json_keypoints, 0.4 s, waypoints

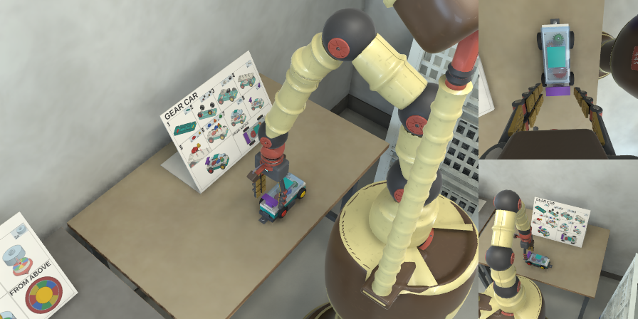R 412 62 93, -1 0 -100, -100 2 1, 70. Base. Camera -193 903 1446, 43 -50 -75, -76 -64 -1
{"arm": {"points": [413.1, 62.3, 212.8, 457.2, 61.3, 92.4, 366.9, 63.3, 93.2]}, "base": [0.0, 0.0, 0.000]}

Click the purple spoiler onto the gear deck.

{"arm": {"points": [395.6, 59.3, 284.2, 459.4, 58.6, 163.5, 329.1, 59.7, 165.0]}, "base": [0.4, 0.3, 0.000]}
